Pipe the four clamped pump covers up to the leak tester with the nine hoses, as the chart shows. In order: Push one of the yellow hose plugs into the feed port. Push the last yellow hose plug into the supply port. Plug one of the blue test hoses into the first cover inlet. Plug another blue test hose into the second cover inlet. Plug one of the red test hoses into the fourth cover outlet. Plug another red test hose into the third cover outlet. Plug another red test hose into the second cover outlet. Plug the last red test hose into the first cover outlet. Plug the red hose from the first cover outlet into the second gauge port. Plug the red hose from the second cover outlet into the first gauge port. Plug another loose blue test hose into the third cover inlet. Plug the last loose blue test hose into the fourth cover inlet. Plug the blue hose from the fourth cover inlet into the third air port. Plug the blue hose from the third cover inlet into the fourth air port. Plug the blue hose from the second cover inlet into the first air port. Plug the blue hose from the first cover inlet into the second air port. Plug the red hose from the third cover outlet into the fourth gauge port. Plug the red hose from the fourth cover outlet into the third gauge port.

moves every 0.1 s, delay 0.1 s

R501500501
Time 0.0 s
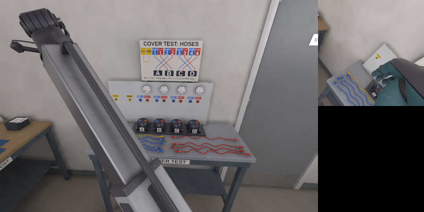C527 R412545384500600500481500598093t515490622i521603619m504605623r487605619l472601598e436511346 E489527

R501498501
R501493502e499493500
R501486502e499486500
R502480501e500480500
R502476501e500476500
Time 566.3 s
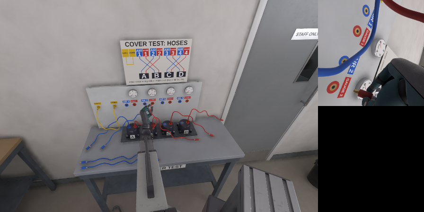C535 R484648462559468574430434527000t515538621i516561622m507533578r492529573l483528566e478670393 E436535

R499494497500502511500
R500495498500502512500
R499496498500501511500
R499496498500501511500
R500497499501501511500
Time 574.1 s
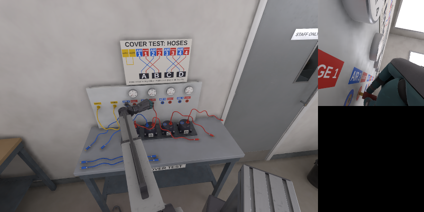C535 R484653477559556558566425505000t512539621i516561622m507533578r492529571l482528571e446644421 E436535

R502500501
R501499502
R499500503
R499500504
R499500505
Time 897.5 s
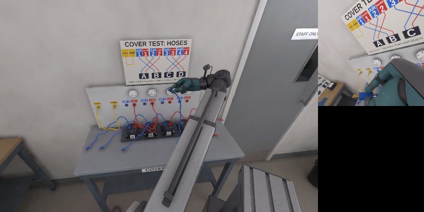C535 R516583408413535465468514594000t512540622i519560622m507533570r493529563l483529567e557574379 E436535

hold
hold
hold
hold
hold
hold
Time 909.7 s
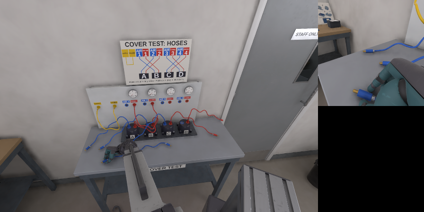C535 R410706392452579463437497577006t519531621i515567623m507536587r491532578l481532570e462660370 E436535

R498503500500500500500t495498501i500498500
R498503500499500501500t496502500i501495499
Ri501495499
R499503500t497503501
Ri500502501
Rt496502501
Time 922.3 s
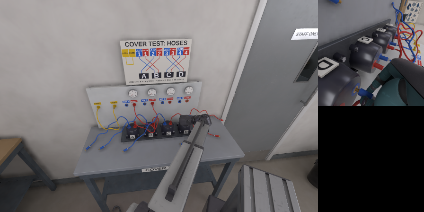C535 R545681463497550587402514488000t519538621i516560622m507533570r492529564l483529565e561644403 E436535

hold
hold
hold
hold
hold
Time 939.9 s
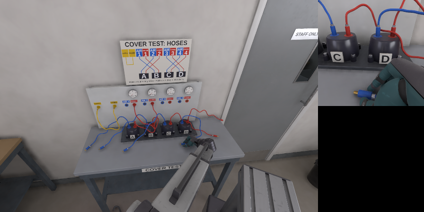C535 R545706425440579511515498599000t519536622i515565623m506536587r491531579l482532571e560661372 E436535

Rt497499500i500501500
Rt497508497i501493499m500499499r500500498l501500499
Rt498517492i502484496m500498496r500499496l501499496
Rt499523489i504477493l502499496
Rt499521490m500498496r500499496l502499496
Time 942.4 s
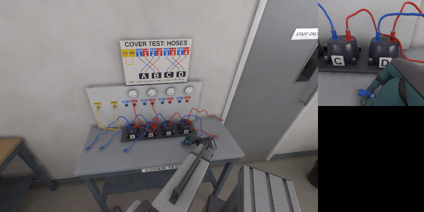C535 R545703425440579511515497599000t520539621i516563622m507533570r492529564l483531556e560658372 E436535

hold
Rt500508497i501489498
hold
R499499500t500510496i502487497
R499497500t501518492i503482495m500500501
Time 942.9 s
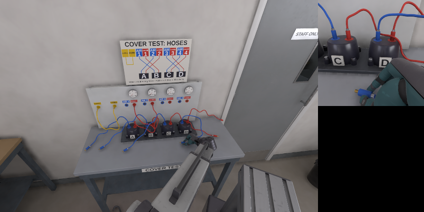C535 R545703425440579511515497599000t520539622i516562622m507533570r492529564l483531557e560658372 E436535

R499496500t501519491i503481494
R499495500t500521491i503480494
R499495500t500520491
R499494500
R499495500
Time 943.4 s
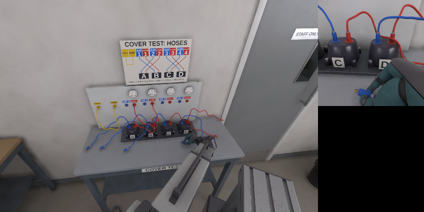C535 R545701425440579511515497599000t521539621i516561622m507532571r492529564l483531557e560656372 E436535

R499497500
hold
hold
Rt499520491m500500499l501499506
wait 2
Rl502500505
Rl502500505
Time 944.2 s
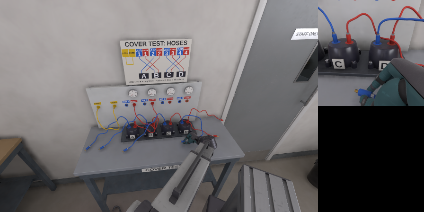C535 R545700425440579511515497599000t521539621i516561622m507533570r493529565l483530560e560655372 E436535

Rl502500505
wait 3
R498489500
R497477500499502501500
R493465501496506502500
R489456503493510502500
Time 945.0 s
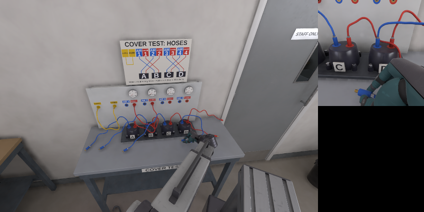C535 R545697425440579511515498599000t521539621i516561622m507533570r493529564l483529565e559652371 E436535

R486451503493513503500
R485449503493516503500
R485449504494517504500
R485449505496518504500
R486450508498518504500
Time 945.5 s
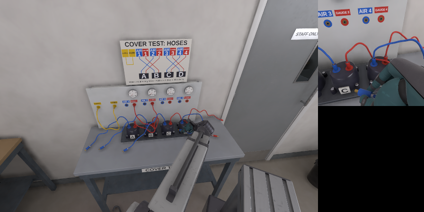C535 R538670427439578516539512591000t521539621i516561622m507533570r493529564l483529565e548629370 E436535

R488450512500518504500
R491451516501518505500
R492452519502517505500
R491452518503517506500
R487455516504517507500
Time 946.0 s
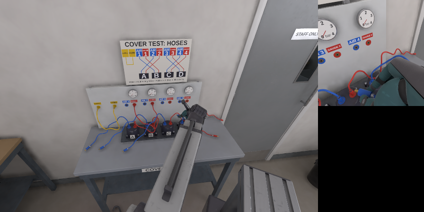C535 R534644434442573535565517574000t521539621i516561622m507533570r493529564l483529565e536608371 E436535

R476475514502518509500
R466498515499518512500
R461514520497518513500
R463521526496517512500
R467522531497517511500
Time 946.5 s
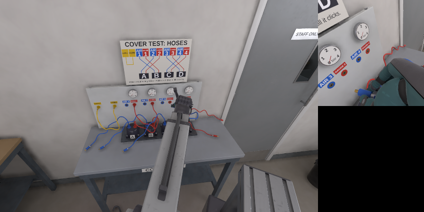C535 R521635444444564554582529550000t521539621i516561622m507533570r493529564l483529565e520602377 E436535

R473520534498516509500
R480518532498514507500
R487517528499513506500
R492518524499512506500
R494518522500511505500
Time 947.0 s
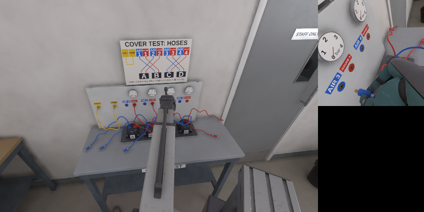C535 R509644459451558564586543527000t521539621i516561622m507533570r493529564l483529565e506609393 E436535

R496516520500510504500
R496513516500509503500
R497508509
hold
hold
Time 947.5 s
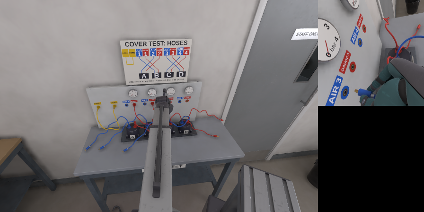C535 R507653470459555573586550511000t521539621i516561622m507533570r493529564l483529565e502615403 E436535

hold
hold
R498499502501499500500
R498500505501497500500
R498500507501496500500
R498500507502496500500
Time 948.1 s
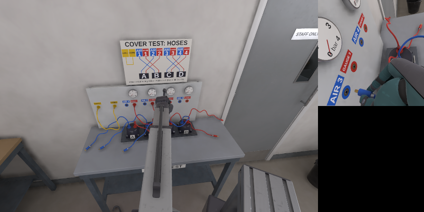C535 R507653470458554573586550512000t521539621i516561622m507533570r493529564l483529565e502615404 E436535

R497500506502496500500
R497500506502496500500
R498500507502497500500
R498500507502498500500
R498500506
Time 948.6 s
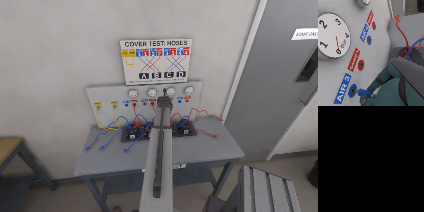C535 R506653474453552571584550520000t521539621i516561622m507533570r493529564l483529565e504617406 E436535

R497500504500499500500
R498499502
hold
hold
R498500501
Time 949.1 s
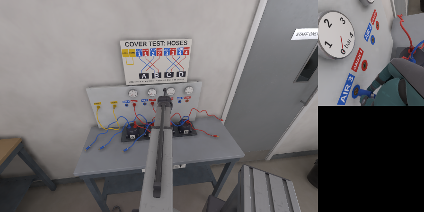C535 R506653476451551571584550522000t520539621i516561622m507533570r493529564l483529565e504617407 E436535

hold
hold
R498500502
R497500503
R497500504
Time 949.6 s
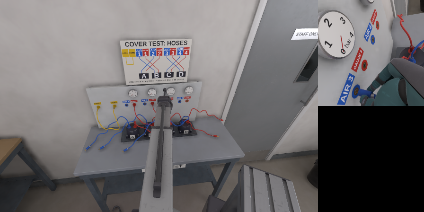C535 R506653476451551571584550522000t520539621i516561622m507533570r493529564l483529565e504617408 E436535

R497500505
R497500506
R497500506
R497500505
hold
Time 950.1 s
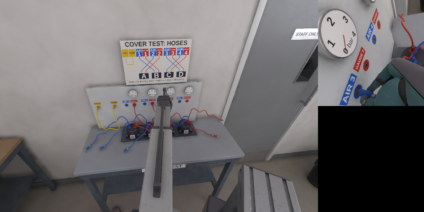C535 R506653478451551571584550522000t520539621i516562622m507533570r493529564l483529565e504617409 E436535

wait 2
Rt500515494i502485496l500500502
Rt500505498i501495499l500500501
R497500503t500499500i500501500r501500500l500500499
Rr500500501l501500499
Rt500499500r500500501l500500499
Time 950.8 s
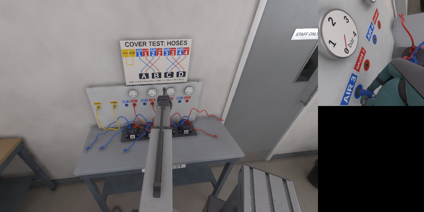C535 R506653478451551571584550522000t519539621i516563622m507533570r493529563l482529566e504617410 E436535

Rt500499500i500499500r499500500l501500500
Rt500497500i499502500
Rt499491500i499505501m500500504r499500503l500501502
Rt498492500i500506500m500501507r499500507l501501502
Rt497494500i500503500m500502512r499500506
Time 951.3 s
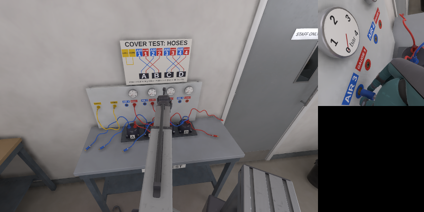C535 R505653478451551571584550522000t519535622i515566623m507533570r493529564l482529566e504617409 E436535

Rt497497500i500499500m500502508r500499507l501501501
Rm500501504r500500506l501501501
R499500499m500501503
Rm500501503r499501503l501501501
R499499498m499502506r499501503l501501501
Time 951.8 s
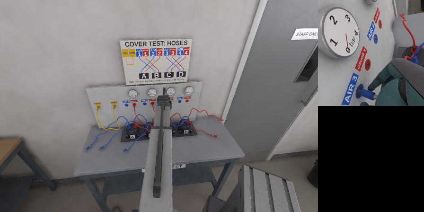C535 R505653478451551571584550522008t516528622i515568623m507534581r492529574l482530569e504617409 E436535

R501497498
R503494497r500501502l501501501
R505489496r500501502l501501501
R507486495
R508485494l501501501
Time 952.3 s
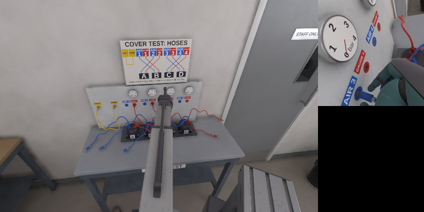C535 R507651477451551571584550522009t516528622i515567623m506536587r492531577l482531570e505615408 E436535

R508486495
R505491497
R501496499l500501500
hold
hold
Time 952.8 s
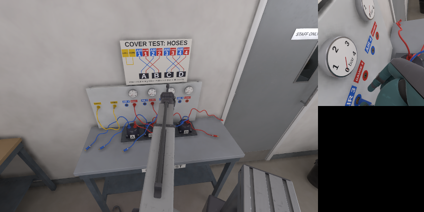C535 R511646475451551571584550522009t516528622i515567623m506536587r492531578l482532571e508611406 E436535

Rt506498501i504501501m500496504r500498505l502497502
Ri506501501m500501508r499503510l502498503
Rm499512515r498510516l498505510
Rt502500500m499514515r498511515l496508513
Rm499515514r498513514l496509513
Rm499517512r499515513l498508510
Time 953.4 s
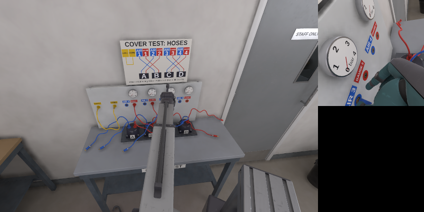C535 R511646475451551571584550522015t521526623i521568623m506544601r490538593l480535579e508611406 E436535

Rm499517511r499517512l500507508
Rm499514509r499516510l500505506
Rm500509506r499512507l500504505
Rm500507505r499509506l500504505
Rm500506505r500507505l500504505
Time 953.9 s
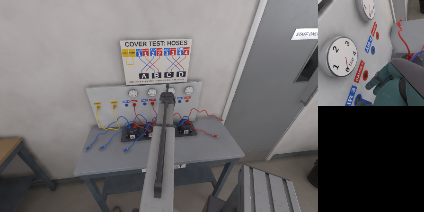C535 R511646475451551571584550522025t521527622i521568623m504565617r488560611l479545592e508611406 E436535

Rm500506504r500506504l499504504
R498500499500501500500m500505503r500506504l499504504
R496504497502504500500r500506504l499504504
R494508495505508500500r500506503l500504504
R492511493506510500500l500504503
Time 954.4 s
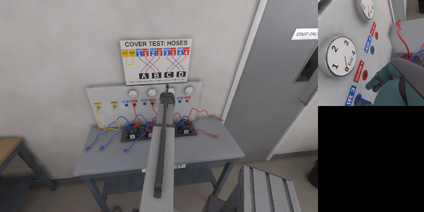C535 R510646475453551572584550520029t522527622i521568623m504574622r488571618l478551599e507612406 E436535

R491512492507510500500l499505503
R491511493507509501500l499505503
R492510495507508501500l499505503
R493510497506506501500l499505502
R494509499505505501500l498506502
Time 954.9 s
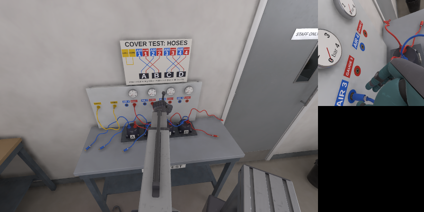C535 R507651472464542584586549512030t522527622i521568623m504574623r488574619l477557604e498621399 E436535

R494508501505504501500l498506502
R494507501505503501500l498505502
Rl498505501
R498502500l497506501
Rl496507501
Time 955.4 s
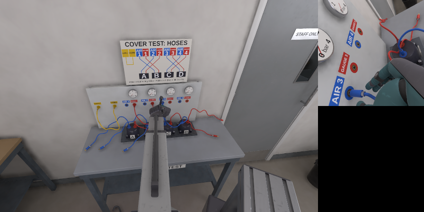C535 R505655472470533590586549511030t522527622i521568623m504574623r488574619l478564607e494627398 E436535

hold
Rl496506500
Rl497506500
hold
hold
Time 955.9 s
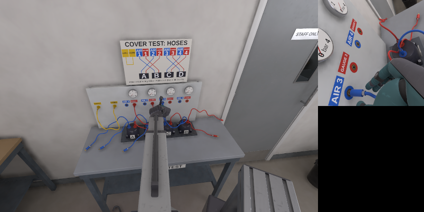C535 R505656472470533590586549510030t522527622i521568623m504574623r488574619l474573607e494627398 E436535

hold
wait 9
R498501500
R498503500
hold
hold
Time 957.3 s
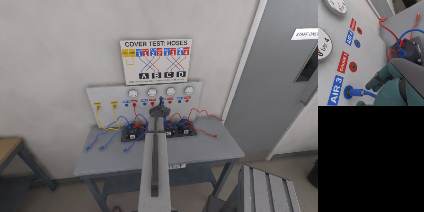C535 R505656472470533590586549510030t522527622i521568623m504574623r488574619l473575607e494628398 E436535

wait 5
Rt500505500i500498500
Rt501518498i500482496
hold
Rt500513498
hold
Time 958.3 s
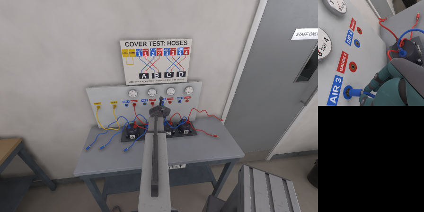C535 R505656472470533590586549510011t522540621i522558622m504574623r488574619l473575607e494628398 E436535

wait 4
R499499502
R499499505
R499499505
R499498505
R499498506t500506498
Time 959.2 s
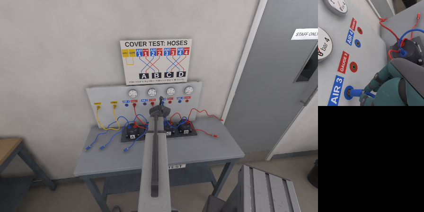C535 R505656473471533590586549510011t522541621i521558622m504574623r488574619l473576607e494628399 E436535

R500498506t500508497i499489496
R499498506t500511496i499483494
Rt500515494
R498499506t500518492i499484494
Rt500522489
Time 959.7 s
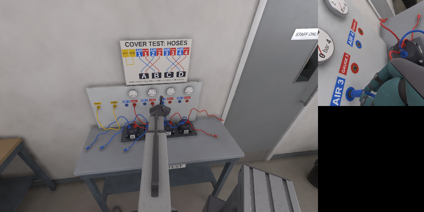C535 R506655474471533590586549510011t522541621i521558622m504574623r488574619l473576607e495627399 E436535

Rt500526485
Rt500528484
Rt500529482
Rt500530481
R498500507
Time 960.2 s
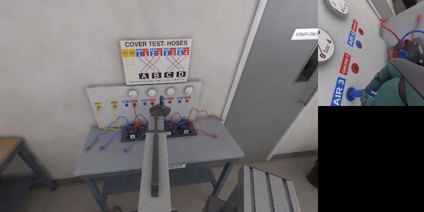C535 R506655474471533590586549510010t521542621i520559622m504574623r488574619l473576607e495627400 E436535

R498500509
R497500510
R497501511t502503500
R497501511t504502501
R497501511t507500502
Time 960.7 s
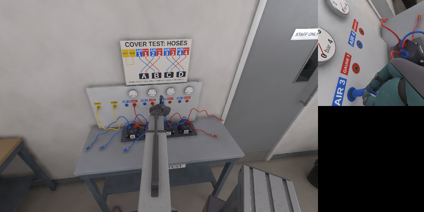C535 R505657471470533590586549511007t520546619i520561622m504574623r488574619l472576607e495629398 E436535

Rt509501502
Rt511503500
Rt512507497
R497501511
hold
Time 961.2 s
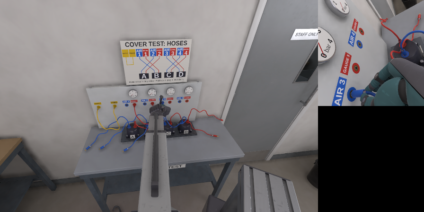C535 R505657472470533590586549511009t521542622i520557621m504574623r488574619l473576607e495629398 E436535

hold
hold
R498500508
Rt501490502i500505501
Rt502473501i499510501
Rt505472500i498510501
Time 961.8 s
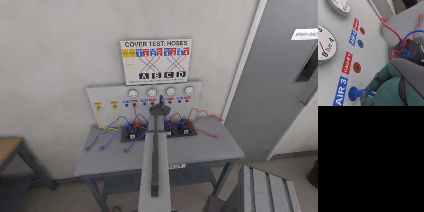C535 R505657472470533590586549511009t521541622i521557621m504574623r488574619l473576608e495629398 E436535

Rt502479499i498510501
Rt499494500i500510500
Rt497506500i502504500
Rt497511500i502500500
Rt498510500i501497501
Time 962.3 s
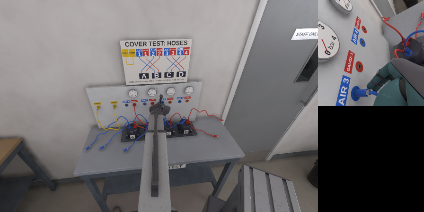C535 R505655477470533590586549510042t523516623i519571622m504574623r488574619l473576607e494627402 E436535

Rt499506500i501497501
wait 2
Rt500501500
hold
R499499500
R503494494
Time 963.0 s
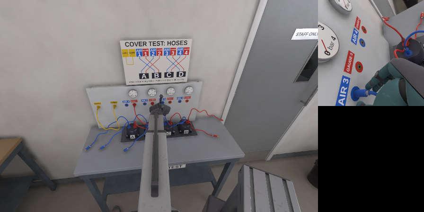C535 R505655477470533590586549510030t522526623i521568623m504574623r488574619l473576607e494627402 E436535

R508488487498499500500
R512481484493497499500
R514476484488495498500
R514475486487493498500
R512478487488492499500
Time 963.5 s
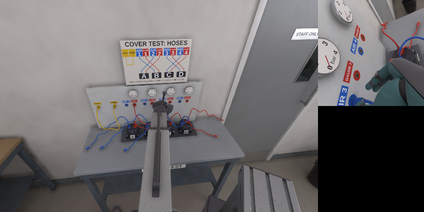C535 R509650471468539586586549509030t522526623i521568623m504574623r488574619l472576607e500618398 E436535

R506487492492494499500
R501495497
hold
hold
hold
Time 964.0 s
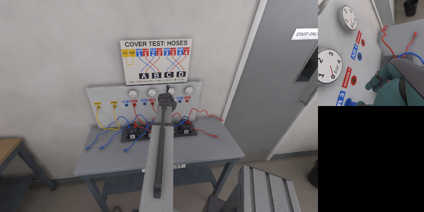C535 R513643466462551577586549510030t522526623i521568623m504574623r488574619l472576607e505609398 E436535

R500490494500496498500t494502500i494500500m502464470r502463474l505474494
R500482486500491496500t494506498i495497499m502462464r503457459l509458474
R496479475500485493500t497522491i498480494l509461463
R488483468499480491500t498500500i498499500
R476494463497474490500t500510497i501489498m500498495
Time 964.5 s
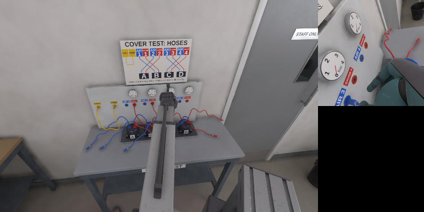C535 R513637461455554572587545521002t516533620i517562622m506538591r490533585l480537588e507604392 E436535

R466507463496470489500t502516492i503482493m500498496r501499496l503499493
R462511471497468489500t499493502i499507501m500501500r501500500l501500498
R462511482498467489500i498513503m500501501r500501500
R463510493499467490500r499500501
R463509498501467490500i499506501m500500501
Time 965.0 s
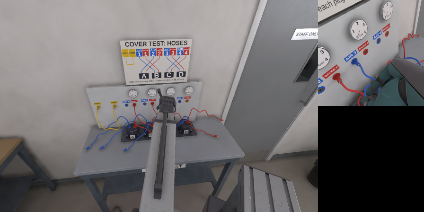C535 R498639445439566544575532558000t516539619i517556621m506536586r492531577l481532570e506604380 E436535

R462509496503467491500
R461509490504467492500t500499500
R459508483506467493500
R459505480509468493500
R462498482511469494500
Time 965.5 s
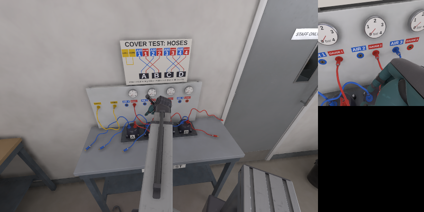C535 R479644439436576509534518592008t515529622i515566623m506537587r491531578l481532570e502607383 E436535

R466494484513469494500
R468499481513470495500
R470510475512472496500
R475528472507478498500
R480544473501483500500
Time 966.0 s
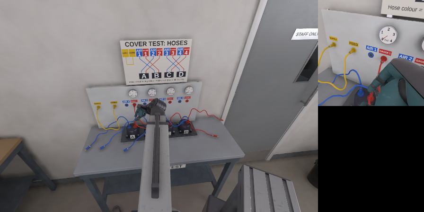C535 R460645427446584492476493597008t515529622i515566623m506537587r491531578l481532570e496610380 E436535

R485552478496487500500
R489553485495490500500
R491554492495491500500
R491554497495491500500
R492551503496491501500
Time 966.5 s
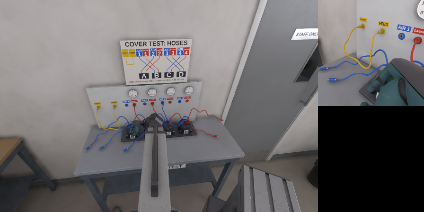C535 R453668416449583479455495589008t515529622i515566623m506537587r491531578l481532570e494630379 E436535

R492547507498491501500
R494537509500493501500
R496526508501495501500
R498513505
hold
